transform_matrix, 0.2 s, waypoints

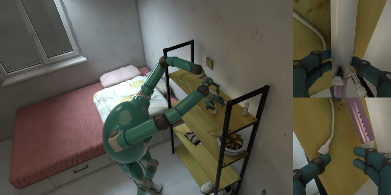R 583 187 1228, 34 44 -83, 78 36 52, 37, tips 0 -28 146, 12 27 147, -12 27 146. L 554 329 1206, 58 -6 -81, 65 63 42, 27, tips 0 22 145, 12 -22 146, -12 -23 146. Camera 655 -923 2219, -36 69 -63, 92 36 -13
right matrix: -0.524 0.779 0.345 0.583 0.823 0.358 0.442 0.187 0.221 0.515 -0.828 1.228; gripper: 0.037; thumb: 0.000 -0.028 0.146; index: 0.012 0.027 0.147; middle: -0.012 0.027 0.146
left matrix: -0.489 0.651 0.580 0.554 0.773 0.632 -0.058 0.329 -0.405 0.420 -0.812 1.206; gripper: 0.027; thumb: 0.000 0.022 0.145; index: 0.012 -0.022 0.146; middle: -0.012 -0.023 0.146

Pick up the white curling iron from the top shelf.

right matrix: -0.439 0.857 0.269 0.574 0.833 0.275 0.480 0.188 0.337 0.435 -0.835 1.219; gripper: 0.038
left matrix: -0.560 0.587 0.585 0.553 0.717 0.697 -0.012 0.345 -0.414 0.413 -0.811 1.217; gripper: 0.013; thumb: 0.000 -0.001 0.135; index: 0.012 -0.004 0.140; middle: -0.012 -0.003 0.139
